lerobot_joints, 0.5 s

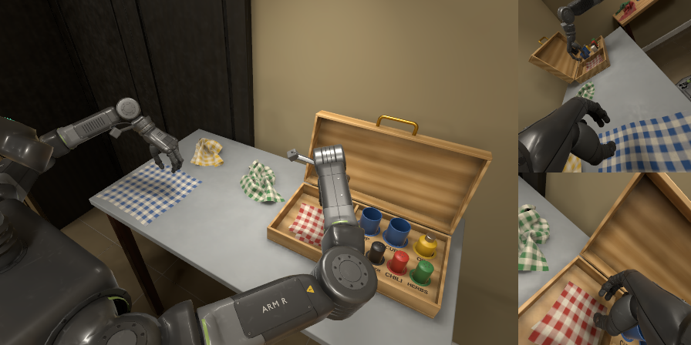R joints 85 37 -74 68 65 -69 28, 658 -249 110, -8 -1 -100, 99 7 -8, 30, tips 15 25 124, 24 69 125, 6 70 126, -10 40 66, -22 39 59. L joints 75 55 -61 86 106 -78 -48, 506 262 122, 0 0 -100, -26 96 0, 34, tips 15 -23 124, 23 -71 125, 6 -72 125, -10 -40 66, -21 -39 59. Torso joints 277. Base. Camera 0 -440 724, 66 43 -62, 54 -84 -1
{"right_j1.pos": 85.2, "right_j2.pos": 36.6, "right_j3.pos": -73.8, "right_j4.pos": 68.1, "right_j5.pos": 65.1, "right_j6.pos": -69.0, "right_j7.pos": 27.7, "right_grip.pos": 31, "right_thumb_x.pos": 15.3, "right_thumb_y.pos": 24.6, "right_thumb_z.pos": 124.5, "right_index_x.pos": 23.8, "right_index_y.pos": 69.0, "right_index_z.pos": 125.4, "right_middle_x.pos": 6.3, "right_middle_y.pos": 69.6, "right_middle_z.pos": 125.6, "right_ring_x.pos": -9.8, "right_ring_y.pos": 40.0, "right_ring_z.pos": 65.9, "right_little_x.pos": -21.5, "right_little_y.pos": 38.6, "right_little_z.pos": 59.2, "left_j1.pos": 74.9, "left_j2.pos": 55.2, "left_j3.pos": -60.6, "left_j4.pos": 86.1, "left_j5.pos": 105.8, "left_j6.pos": -78.0, "left_j7.pos": -47.5, "left_grip.pos": 35, "left_thumb_x.pos": 14.8, "left_thumb_y.pos": -22.7, "left_thumb_z.pos": 124.0, "left_index_x.pos": 23.4, "left_index_y.pos": -71.1, "left_index_z.pos": 124.9, "left_middle_x.pos": 6.3, "left_middle_y.pos": -71.5, "left_middle_z.pos": 125.4, "left_ring_x.pos": -9.8, "left_ring_y.pos": -40.0, "left_ring_z.pos": 66.2, "left_little_x.pos": -21.0, "left_little_y.pos": -39.5, "left_little_z.pos": 59.0, "t1.pos": 277.2, "forward.pos": 0.0, "left.pos": 0.0, "turn_left.pos": 0.0}

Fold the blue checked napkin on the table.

{"right_j1.pos": 86.5, "right_j2.pos": 47.3, "right_j3.pos": -72.8, "right_j4.pos": 85.2, "right_j5.pos": 67.5, "right_j6.pos": -69.1, "right_j7.pos": 28.3, "right_grip.pos": 31, "right_thumb_x.pos": 15.3, "right_thumb_y.pos": 23.8, "right_thumb_z.pos": 124.6, "right_index_x.pos": 23.8, "right_index_y.pos": 68.6, "right_index_z.pos": 125.5, "right_middle_x.pos": 6.2, "right_middle_y.pos": 69.5, "right_middle_z.pos": 125.7, "right_ring_x.pos": -9.8, "right_ring_y.pos": 40.0, "right_ring_z.pos": 66.1, "right_little_x.pos": -21.3, "right_little_y.pos": 38.6, "right_little_z.pos": 59.2, "left_j1.pos": 74.8, "left_j2.pos": 55.1, "left_j3.pos": -60.6, "left_j4.pos": 85.9, "left_j5.pos": 105.7, "left_j6.pos": -78.0, "left_j7.pos": -47.6, "left_grip.pos": 35, "left_thumb_x.pos": 14.9, "left_thumb_y.pos": -22.6, "left_thumb_z.pos": 124.0, "left_index_x.pos": 23.4, "left_index_y.pos": -70.6, "left_index_z.pos": 125.0, "left_middle_x.pos": 6.3, "left_middle_y.pos": -71.6, "left_middle_z.pos": 125.4, "left_ring_x.pos": -9.9, "left_ring_y.pos": -40.0, "left_ring_z.pos": 66.0, "left_little_x.pos": -21.4, "left_little_y.pos": -39.7, "left_little_z.pos": 58.5, "t1.pos": 277.6, "forward.pos": 0.1, "left.pos": 0.0, "turn_left.pos": 0.0}
